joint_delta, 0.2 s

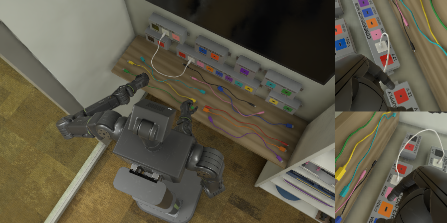R joints -11 14 -49 125 -46 -55 -23, 392 -30 1002, 76 -44 -48, 51 86 2, 18, tips 12 18 104, 13 61 105, 5 37 62, -9 33 55, -18 32 50. L joints -24 55 -10 128 -7 -28 -18, 444 287 1020, 79 40 -47, -45 89 0, 18, tips 12 -18 104, 13 -61 105, 5 -36 62, -8 -34 55, -18 -33 50. Torso joints 880. Base. Camera -148 -218 2504, 29 19 -94, 37 -92 -7

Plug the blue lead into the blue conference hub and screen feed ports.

R435512547528447472561501t500500500i500500500m500499500r500500500l501500500 L502314438542368345474501t500500500i500500500m500500500r500501499l500500500 B500500500
